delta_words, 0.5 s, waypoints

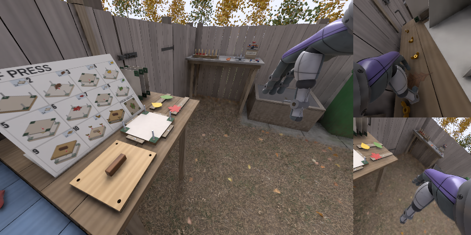R 223 114 230, 0 100 0, 21 0 98, 96, tips 15 -12 123, 21 106 124, 4 106 125, -13 107 122. L -570 323 397, 0 100 -2, -17 -1 -99, 36, tips 15 -12 112, 15 -82 113, 6 -43 74, -10 -40 66. Base. Head 12 35. Camera 336, 0 57 82, 100 0 0

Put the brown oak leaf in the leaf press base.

R right 0 L right 2 down 1 cw 11 tipright 1 close 1t500500500i500500500m500500500r500500500 B500500500
